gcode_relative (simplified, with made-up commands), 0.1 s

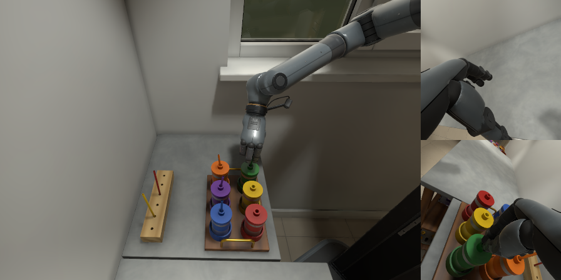R 320 -416 175, 5 5 -100, 71 70 7, 0, tips 17 43 124, 24 51 125, 6 52 125, -13 41 63. L 430 84 303, 0 0 -100, -100 0 0, 96, tips 17 13 122, 29 -106 123, 6 -107 125, -18 -107 121. Base. Camera 661 -81 686, -35 -64 -69, -87 49 -1

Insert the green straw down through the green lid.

T1 G91 G1 X0.2 Y0.9 Z-0.3
